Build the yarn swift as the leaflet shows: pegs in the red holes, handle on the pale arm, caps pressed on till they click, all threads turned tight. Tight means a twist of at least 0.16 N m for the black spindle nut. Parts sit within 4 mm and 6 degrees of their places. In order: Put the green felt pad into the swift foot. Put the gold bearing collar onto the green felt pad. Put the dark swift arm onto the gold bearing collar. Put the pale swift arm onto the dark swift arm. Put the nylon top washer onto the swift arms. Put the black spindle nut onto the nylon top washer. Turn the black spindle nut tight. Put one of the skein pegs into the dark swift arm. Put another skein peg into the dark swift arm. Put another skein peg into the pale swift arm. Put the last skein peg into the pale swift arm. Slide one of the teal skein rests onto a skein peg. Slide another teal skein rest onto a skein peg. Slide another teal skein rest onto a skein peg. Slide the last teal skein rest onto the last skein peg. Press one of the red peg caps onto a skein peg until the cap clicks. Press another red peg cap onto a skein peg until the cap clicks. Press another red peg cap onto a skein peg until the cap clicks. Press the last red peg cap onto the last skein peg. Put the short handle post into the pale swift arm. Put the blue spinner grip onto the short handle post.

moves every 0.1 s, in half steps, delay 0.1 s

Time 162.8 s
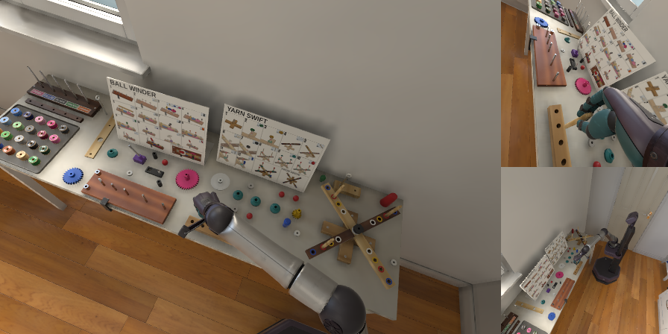C559 R483729330500600500452500587004t515537624i523555626m506556625r490542558l478541553e566663253

R640452464498496499500
R640450464
R640450464498496499500
R638450463t501507498
R638452463500496500500
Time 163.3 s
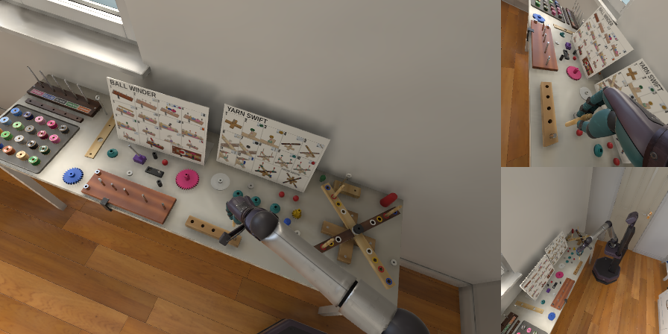C559 R511720323500600500450500586004t514537625i523555626m506556625r490542558l478541553e587647241

R638452463
R638452463
R639452466498496499500
R639452466
R639452466
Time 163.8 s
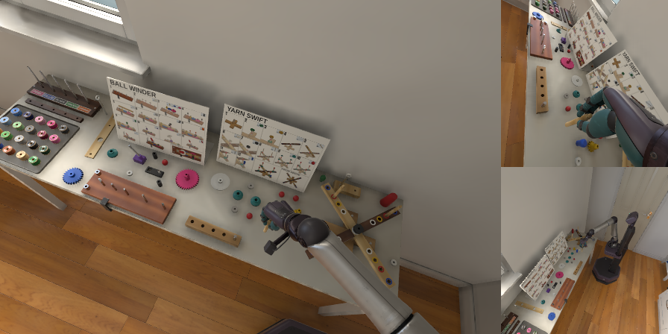C559 R538710316500600500448500585004t514537625i523555626m506556625r490542558l478541553e601638224

R638450463500496500500
R638450463
R638450463
R637452465498496499500
R637452465
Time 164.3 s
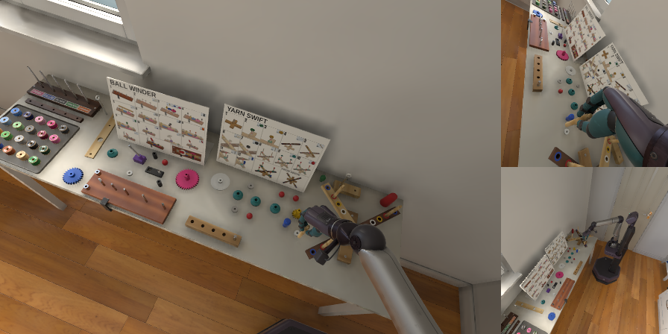C559 R566701309500600500446500584004t514537625i523555626m506556625r490542558l478541553e603634204

R639452466
R640450464500496500500
R640450464
R640450464500496500500
R639452466
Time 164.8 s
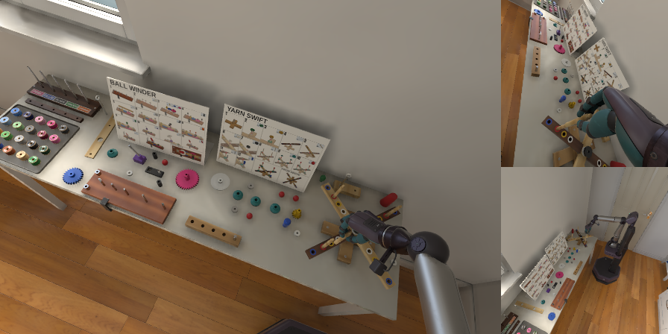C559 R593691303500600500445500583004t514537625i523555626m506556625r490542558l478541553e597634195

R640452464
R640452464500498500500
R640452464500496500500
R640456464
R639474466498496499500
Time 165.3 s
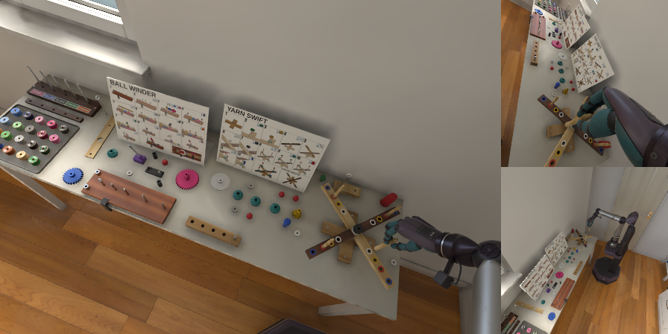C559 R621682296500600501443499582004t514537625i523555626m506556625r490542558l478541553e598634197

R632500464
R607548472
R575592479
R542624488
R518638492500498500500e525504508
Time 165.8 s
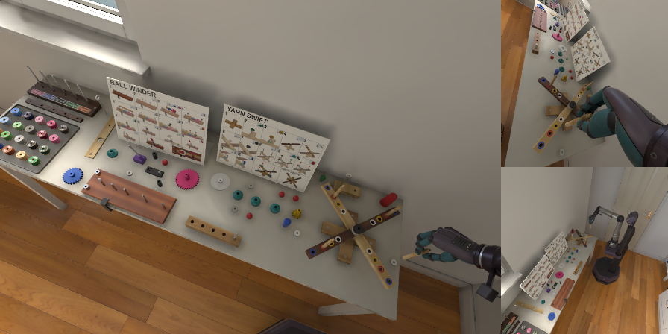C559 R643688291500600500442500581004t514537625i523555626m506556625r490542558l478541553e606634202

R506644494e528504507
R500640496
R500622496
R499600497
R499564497
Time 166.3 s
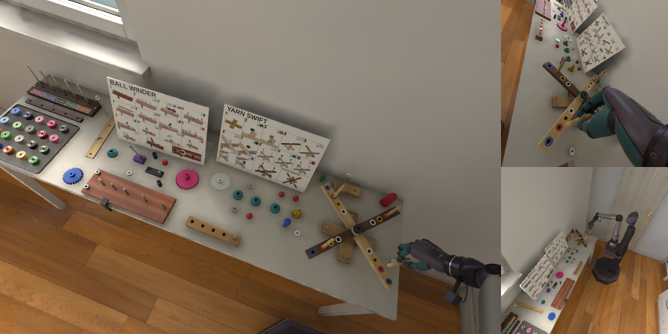C559 R644715290500600500441500581004t514537625i523555626m506556625r490542558l478541553e611635205

hold
hold
Rt501507497m501497499
hold
hold
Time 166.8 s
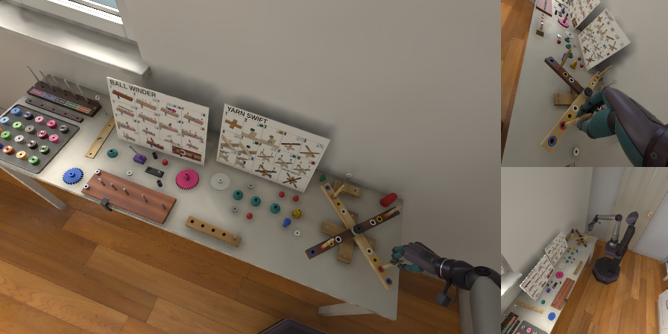C559 R644722290500600500441500581004t514537624i523555626m506557625r490542558l478541553e614636206

hold
hold
hold
R498500499
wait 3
R500500496503500502500
R500502493505500503500
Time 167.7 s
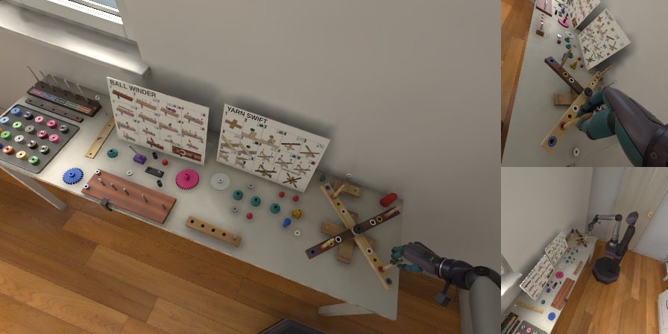C559 R644722290500600500441500581004t514537624i523555626m507557625r490542558l478541553e614636206

R501504491509502505500
R499506490509500505500
R500510493507500504500
R500514496
R499518497
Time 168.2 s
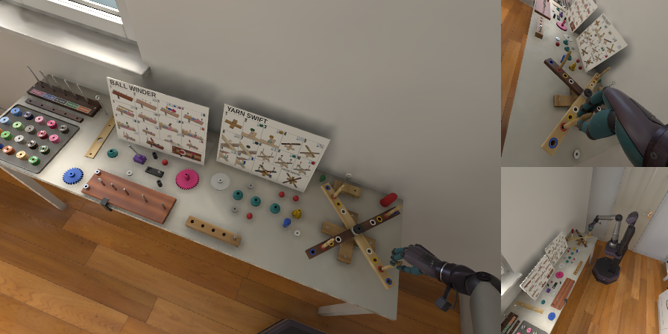C559 R644723289497600504441495581004t514537624i523555626m507557625r490542558l478541553e614636205

R499518497
R498518499
R500516500
R500516500
R501516498
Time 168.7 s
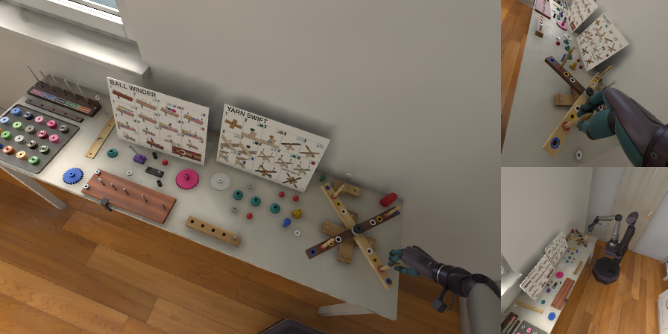C559 R644726289497600505441494581004t515537624i523555626m507557625r490542558l478541553e615636206

hold
R499506497
hold
hold
hold
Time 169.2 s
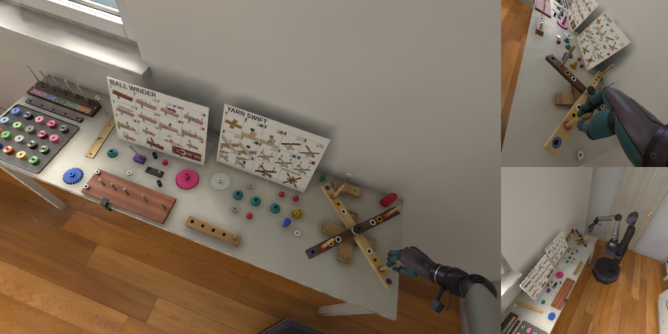C559 R644729289497600505441494581004t515537624i523555626m507557625r490542558l478541553e616636207

Rt501505499i500497499
Rt500502500i500499500m500499500
Rt500499500i500501500m500501500
Rt500497500i500504500m500503500
Rt500495500i500505500m500505500
Rt500489500i500514500m500511500r500500502l500498502
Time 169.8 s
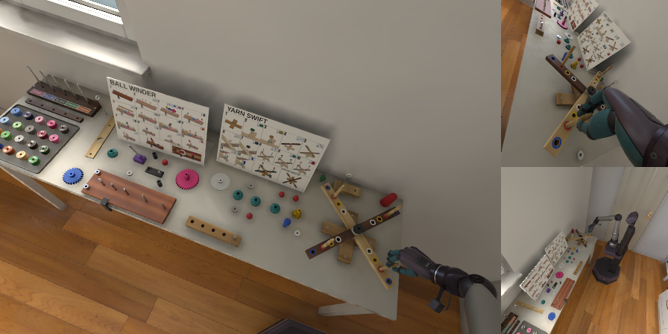C559 R644729289497600505441494581007t514535624i524556626m507558626r490542558l478541553e616636207

Rt500492500i500510500m500509500r500500504l500499504
Ri500506500m499505500
Rr500500504l500500503
Rr500500502
Rr500500502l500500502
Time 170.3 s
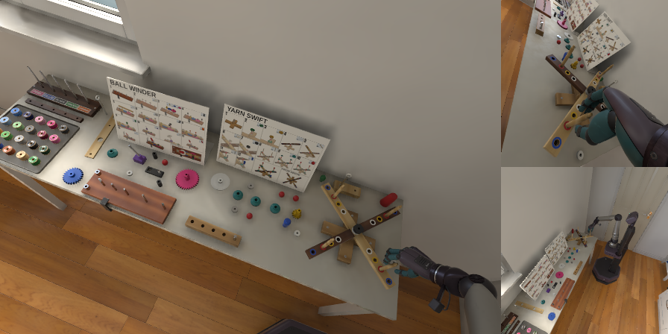C559 R644729289497600505441494581026t514526624i524568626m506568626r490542562l478540557e616636207

Rr500500502l501500502
hold
Rr500499501
Rr500499501l501499501
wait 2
R499486497
R499474497
R501454498
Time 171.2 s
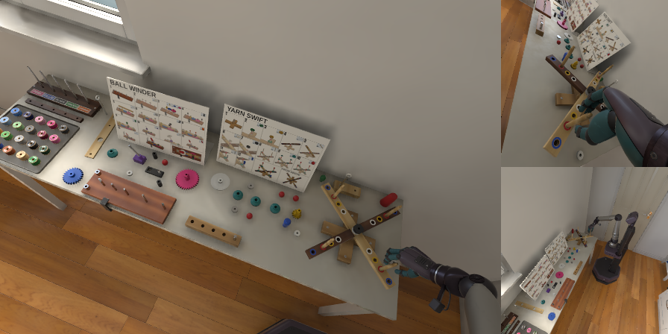C559 R644728289497600505441494581027t514526624i524567626m506568626r490540566l479539560e616636207

R501440498
R501436498
R501444498
R501462498
hold
